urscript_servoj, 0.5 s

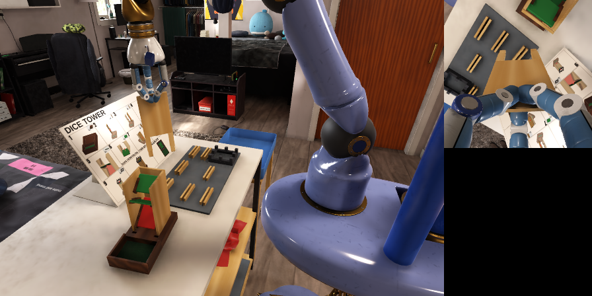R joints -24 25 -29 74 9 85 -14, 545 25 374, -1 -4 -100, 98 17 -2, 1, tips 0 -5 146, 6 3 146, -11 8 147. Torso joints 589. Base. Camera 146 595 594, 30 -82 -49, -94 -34 0
servoj([-0.4111, 0.4289, -0.5052, 1.2928, 0.1647, 1.4779, -0.2454])
rq_move(253)
set_thumb([0.000, -0.005, 0.146])
set_index([0.006, 0.003, 0.146])
set_middle([-0.011, 0.008, 0.147])
set_torso([0.589])
set_base([0.000, 0.000, 0.0000])

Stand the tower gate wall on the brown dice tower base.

servoj([-0.6646, 0.4796, -0.5218, 1.1385, 0.1741, 1.5945, 0.4775])
rq_move(231)
set_thumb([0.000, 0.012, 0.136])
set_index([-0.015, -0.009, 0.130])
set_middle([0.013, -0.007, 0.130])
set_base([0.000, 0.000, 0.0001])
